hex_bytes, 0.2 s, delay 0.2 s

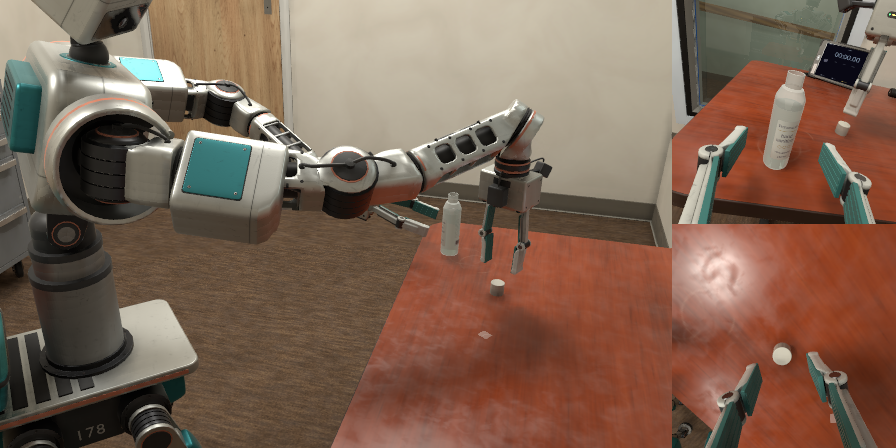R 318 619 1146, 0 100 0, 71 0 -71, 56. L 195 628 1339, 91 25 -33, -34 0 -94, 86. Camera 700, 0 43 90, 100 1 0

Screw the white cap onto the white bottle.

7F57F88FB8008008009CE7FB8019297FD7E57FA844
